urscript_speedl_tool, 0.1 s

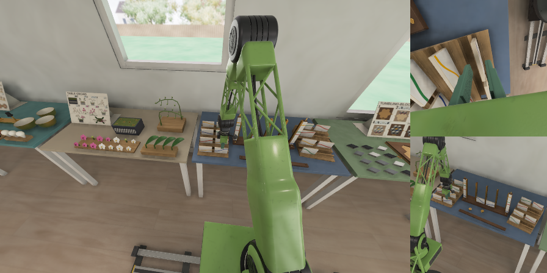R 128 764 678, 0 100 0, -11 0 -99, 28. Base. Camera 1588, 0 70 72, 100 0 0

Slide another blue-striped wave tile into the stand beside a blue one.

speedl(in_tool([-0.002, 0.002, 0.053, 0.00, 0.00, 0.00]), a=5)
rq_move(188)
set_base([0.000, 0.000, 0.00])
